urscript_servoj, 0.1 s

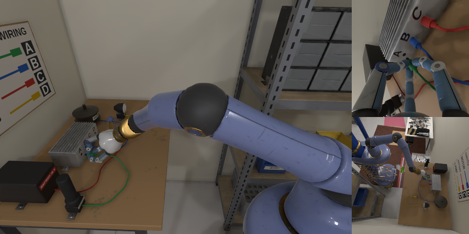R joints 1 62 -41 84 119 44 72, 739 -240 48, 79 0 -61, -61 1 -79, 10, tips 0 -11 144, 14 5 145, -13 5 145. Torso joints 485. Base. Camera 414 253 552, 1 -83 -55, -100 -3 2
servoj([0.0216, 1.0814, -0.7072, 1.4665, 2.0774, 0.7692, 1.2499])
rq_move(237)
set_thumb([0.000, -0.011, 0.144])
set_index([0.014, 0.005, 0.145])
set_middle([-0.013, 0.005, 0.145])
set_torso([0.485])
set_base([0.000, 0.000, 0.0000])

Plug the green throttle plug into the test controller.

servoj([0.0235, 1.0839, -0.7066, 1.4604, 2.0751, 0.7676, 1.2541])
rq_move(255)
set_thumb([0.000, -0.010, 0.144])
set_index([0.001, 0.003, 0.140])
set_middle([-0.001, 0.003, 0.139])
set_base([0.000, 0.000, 0.0007])
